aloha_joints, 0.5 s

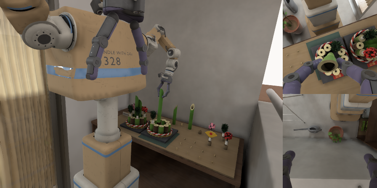R joints 141 34 -110 113 -84 42 75, 323 -249 535, 0 0 -100, 0 100 0, 126, tips 0 -74 146, 0 74 147. L joints 41 126 -83 133 -49 18 81, 46 455 312, -9 -34 -94, -96 29 -1, 21, tips 0 18 145, 0 -19 146. Torso joints 674. Base. Camera 533 -480 560, -56 80 -23, 81 59 5
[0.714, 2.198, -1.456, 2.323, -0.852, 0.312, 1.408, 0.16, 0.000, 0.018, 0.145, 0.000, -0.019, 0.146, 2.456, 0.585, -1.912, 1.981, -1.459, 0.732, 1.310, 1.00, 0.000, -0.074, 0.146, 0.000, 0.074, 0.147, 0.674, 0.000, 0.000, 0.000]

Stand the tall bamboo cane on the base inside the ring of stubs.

[0.720, 2.037, -1.651, 2.225, -0.713, 0.175, 1.362, 0.05, 0.000, -0.002, 0.136, 0.000, 0.011, 0.132, 2.456, 0.586, -1.912, 1.982, -1.459, 0.732, 1.309, 1.00, 0.000, -0.074, 0.146, 0.000, 0.074, 0.147, 0.674, 0.000, 0.000, 0.000]
